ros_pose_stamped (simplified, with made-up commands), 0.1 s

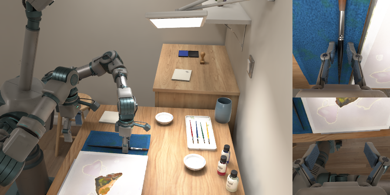R 390 -230 238, 0 0 -100, 0 -100 0, 96. L 528 -24 18, -5 0 -100, 2 -100 0, 26. Base. Camera 780 -1048 867, -13 86 -49, 99 15 -1
right_pose: {position: {x: 0.3900, y: -0.2303, z: 0.2376}, orientation: {x: 1.000, y: 0.000, z: 0.000, w: 0.000}}
right_gripper: {position: 0.0960}
left_pose: {position: {x: 0.5280, y: -0.0238, z: 0.0182}, orientation: {x: 1.000, y: 0.009, z: -0.025, w: 0.002}}
left_gripper: {position: 0.0257}
base: {forward: 0.0000, left: 0.0000, turn_left: 0.000}

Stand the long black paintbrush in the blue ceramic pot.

right_pose: {position: {x: 0.3907, y: -0.2303, z: 0.2376}, orientation: {x: 1.000, y: 0.000, z: 0.000, w: 0.001}}
left_pose: {position: {x: 0.5276, y: -0.0236, z: 0.0136}, orientation: {x: 1.000, y: 0.008, z: -0.027, w: 0.001}}
left_gripper: {position: 0.0276}
base: {forward: -0.0001, left: 0.0002, turn_left: 0.000}
